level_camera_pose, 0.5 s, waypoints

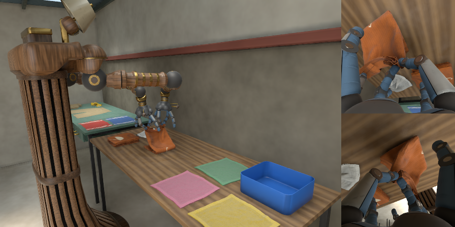R -80 467 1731, -12 98 -15, -59 -19 -78, 0, tips 0 -12 175, 115 0 177, 0 8 173, -123 0 175. L -196 468 1650, 11 98 14, -60 18 -78, 0, tips 0 13 176, 115 0 177, 0 -8 173, -116 0 177. Base. Camera 649, -1 22 98, 100 4 0
R480617683488598485441481422000t500500500i500500500m500500500r500500500 L451617662511598514440518422000t500500500i500500500m500500500r500500500 B500500500

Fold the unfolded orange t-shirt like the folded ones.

R490606669489598486441482422000t500513492m500484489r494500496 L462607648510599514440517422000t500487492i501500499m500517489
